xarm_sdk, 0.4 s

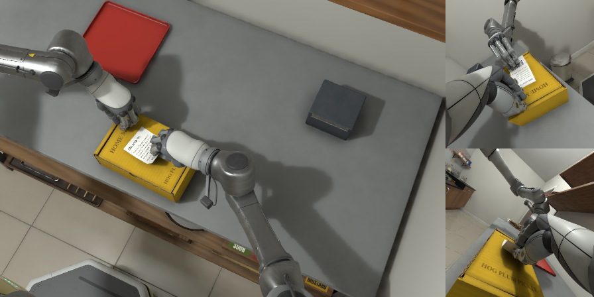R 536 -134 109, 4 60 -80, 7 80 60, 0, tips 17 42 134, 24 55 134, 7 53 135, -12 50 130. L 573 -3 92, -9 -3 -100, 5 100 -3, 4, tips 17 -41 134, 25 -61 135, 7 -62 135, -11 -61 132. Base. Camera 202 -469 1253, 33 16 -93, 42 -91 -1
right.set_servo_cartesian([535.8, -133.7, 109.3, 143.0, -0.5, 175.1])
right.set_gripper_position(0)
right.move_thumb(17.2, 41.9, 133.8)
right.move_index(23.7, 54.9, 134.3)
right.move_middle(7.1, 53.4, 135.3)
right.move_ring(-11.6, 49.9, 130.2)
left.set_servo_cartesian([573.0, -2.8, 91.6, -178.0, -4.9, 176.8])
left.set_gripper_position(36)
left.move_thumb(16.9, -40.6, 134.3)
left.move_index(25.1, -60.7, 135.5)
left.move_middle(7.0, -61.7, 135.4)
left.move_ring(-11.3, -61.2, 131.7)
base.move(0.0, 0.0, 0.0)

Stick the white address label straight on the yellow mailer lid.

right.set_servo_cartesian([542.5, -134.6, 108.8, 142.8, -0.6, 180.7])
right.set_gripper_position(3)
right.move_thumb(14.2, 51.9, 130.5)
right.move_index(23.5, 49.5, 131.6)
right.move_middle(6.4, 48.2, 132.6)
right.move_ring(-11.6, 49.7, 130.1)
left.set_servo_cartesian([573.1, -2.1, 86.5, -177.9, -5.0, 176.8])
left.set_gripper_position(83)
left.move_thumb(15.9, -35.1, 135.8)
left.move_index(24.6, -60.8, 135.9)
left.move_middle(6.3, -60.6, 135.3)
left.move_ring(-11.4, -61.1, 131.8)
base.move(-0.2, -0.1, 0.0)
